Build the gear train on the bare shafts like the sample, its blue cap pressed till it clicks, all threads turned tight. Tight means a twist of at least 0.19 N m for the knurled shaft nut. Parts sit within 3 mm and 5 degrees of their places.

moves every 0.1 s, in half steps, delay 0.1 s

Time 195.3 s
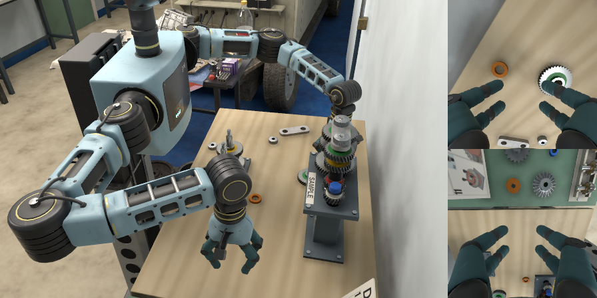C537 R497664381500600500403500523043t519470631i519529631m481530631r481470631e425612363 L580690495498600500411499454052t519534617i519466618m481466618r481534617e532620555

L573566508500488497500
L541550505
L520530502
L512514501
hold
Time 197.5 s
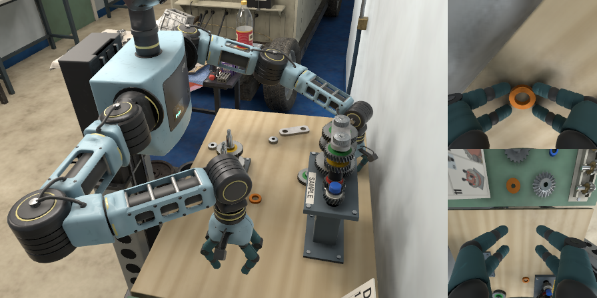C537 R497664381500600500403500523043t519470631i519529631m481530631r481470631e425612363 L591707496500600500415500448026t519520609i519478609m481478609r481521609e531630538

Lt500495500i500505500m500505500r500495500
Lt500495500i500505500m500505500r500495500
Lt500500499i500505500m500501500r500495500
Lt500499498i500502498m500502498r500498498
Lt500497497i500505496m500506496r500495496
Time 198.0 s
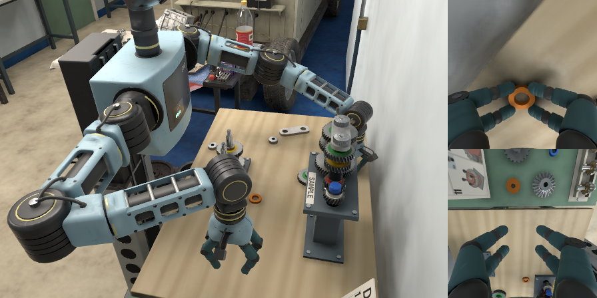C537 R497664381500600500403500523043t519470631i519529631m481530631r481470631e425612363 L591707496501600500415500448016t519515609i519483610m481482610r481516610e531630538

L503500500t500494496i500508493m500510493r500492493
L500486500t500494497i500509494r500491494
L493466500500502500500i500507496m500507496r500493496
L465444497500508500500
L430430494500514500500r500493495
